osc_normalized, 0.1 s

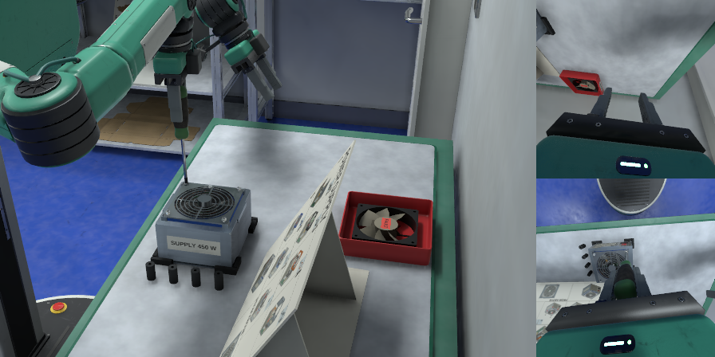R 450 -82 262, 1 0 -100, -12 99 0, 29. L 563 184 201, 57 -5 -82, 8 100 0, 50. Base. Camera 859 -1146 795, -19 84 -52, 98 22 0

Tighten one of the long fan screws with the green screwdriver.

[0.003, 0.006, -0.001, -0.001, 0.011, -0.330, 1.00, 0.000, 0.000, 0.000, 0.000, 0.000, 0.000, 0.09, 0.000, 0.000, 0.000]
